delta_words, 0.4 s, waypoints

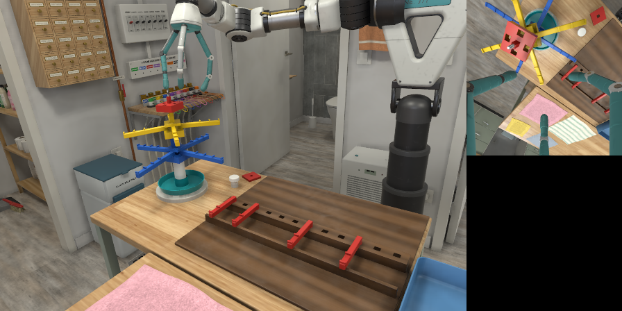R -142 139 865, -13 96 -24, 87 0 -49, 100, tips 0 -61 200, 48 28 199, -47 27 199. Base. Camera 1339, -3 38 93, 100 7 0

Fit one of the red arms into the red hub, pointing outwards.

R right 61 down 43 near 97 tipaway 5 cw 3 tipright 3 close 36t500520500i483490500m517490500 B500500500
